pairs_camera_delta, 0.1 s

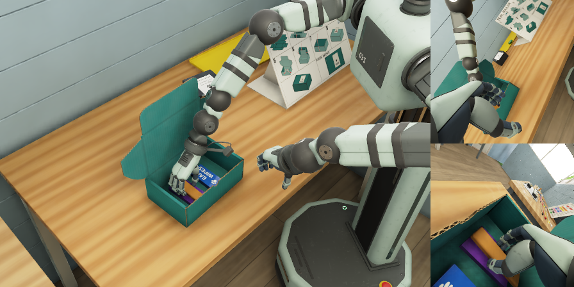R -77 126 1265, 3 72 70, -68 53 -51, 28, tips 13 18 104, 17 58 106, 4 58 105, -11 57 102. L 150 77 1080, -1 68 73, 46 65 -60, 55, tips 12 -6 104, 18 -73 105, 3 -73 105, -10 -73 102. Base. Camera 1010, 0 -71 -70

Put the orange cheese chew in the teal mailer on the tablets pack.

R: position x=+1 y=-28 z=-26 rotation rx=+0.0 ry=-0.2 rz=-0.2 grip=+8 thumb thumb_x=+0 thumb_y=-5 thumb_z=+0 index index_x=+0 index_y=+6 index_z=+0 middle middle_x=+0 middle_y=+6 middle_z=+0 ring ring_x=+0 ring_y=+6 ring_z=+0 | L: position x=+0 y=+0 z=+0 grip=+1 thumb thumb_x=+0 thumb_y=+0 thumb_z=+0 index index_x=+0 index_y=+0 index_z=+0 middle middle_x=+0 middle_y=+0 middle_z=+0 ring ring_x=+0 ring_y=+0 ring_z=+0 | base forward=+0 left=+0 turn_left=+0.0
